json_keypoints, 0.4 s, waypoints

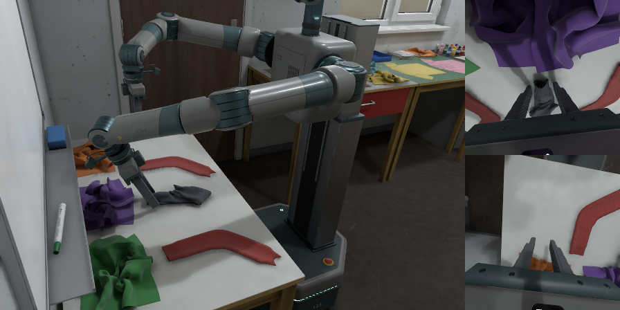R 641 -198 883, 0 0 -100, -1 100 0, 38. L 683 162 801, -42 3 -91, -6 -100 0, 56. Base. Camera 866 1065 1469, -39 -78 -49, -91 42 5
{"right": {"points": [641.6, -198.6, 1003.4, 641.8, -227.0, 883.3, 641.1, -169.0, 883.5]}, "left": {"points": [733.1, 158.6, 909.7, 680.3, 123.6, 800.8, 684.7, 199.9, 801.0]}, "base": [0.0, 0.0, 0.000]}

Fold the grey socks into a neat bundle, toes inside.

{"right": {"points": [641.6, -197.6, 1003.6, 641.7, -226.3, 883.5, 641.0, -168.3, 883.7]}, "left": {"points": [730.1, 156.4, 920.9, 674.6, 117.8, 812.5, 682.8, 205.1, 812.7]}, "base": [-0.2, -0.1, 0.000]}
